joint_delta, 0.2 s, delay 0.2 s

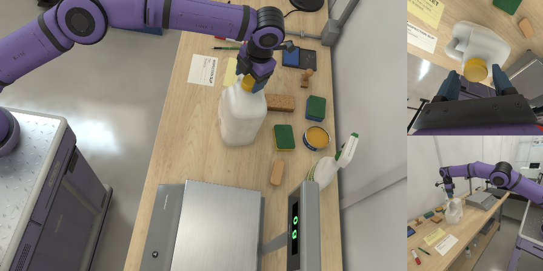R joints 63 57 -32 43 26 86 142, 448 -859 281, -2 2 -100, -73 -68 0, 65. Camera -128 -756 993, 46 0 -89, 15 -99 7

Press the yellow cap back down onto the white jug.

R458507484446386631331500
